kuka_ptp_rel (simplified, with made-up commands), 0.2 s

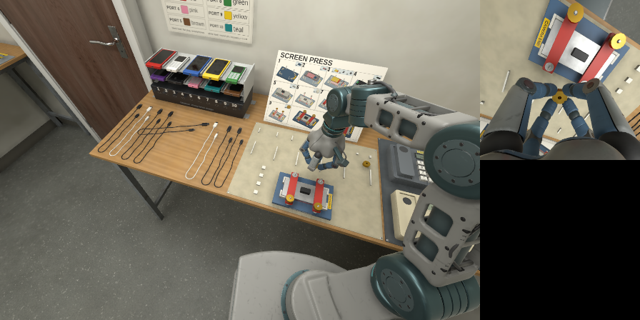R joints 71 -92 17 103 0 59 -41, 470 -26 102, 1 0 -100, 48 88 0, 20, tips 0 -20 156, 19 0 157, 0 20 157, -20 0 157. Torso joints 529. Base. Camera 13 173 689, 59 8 -80, 13 -99 0

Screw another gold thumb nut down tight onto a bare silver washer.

PTP_REL {A1 0.60, A2 0.44, A3 -1.87, A4 2.35, A5 -0.56, A6 -0.53, A7 -23.77}
GRIP(5.8)
